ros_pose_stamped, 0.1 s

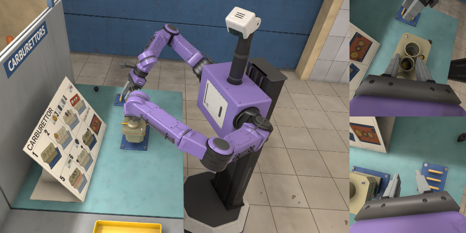R 484 -234 105, 50 0 -86, 1 -100 0, 42. L 493 -45 135, -11 -64 -76, -98 17 0, 43. Base. Camera 737 890 929, -33 -70 -64, -93 36 8
right_pose: {position: {x: 0.4839, y: -0.2341, z: 0.1052}, orientation: {x: -0.965, y: -0.006, z: -0.261, w: 0.001}}
right_gripper: {position: 0.0416}
left_pose: {position: {x: 0.4926, y: -0.0453, z: 0.1353}, orientation: {x: 0.604, y: -0.719, z: 0.221, w: 0.264}}
left_gripper: {position: 0.0432}
base: {forward: 0.0000, left: 0.0000, turn_left: 0.000}

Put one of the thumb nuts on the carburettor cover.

right_pose: {position: {x: 0.4319, y: -0.2000, z: 0.0930}, orientation: {x: -0.988, y: -0.037, z: -0.147, w: 0.003}}
left_pose: {position: {x: 0.4953, y: -0.0401, z: 0.1527}, orientation: {x: 0.613, y: -0.713, z: 0.220, w: 0.260}}
base: {forward: 0.0000, left: 0.0000, turn_left: 0.001}
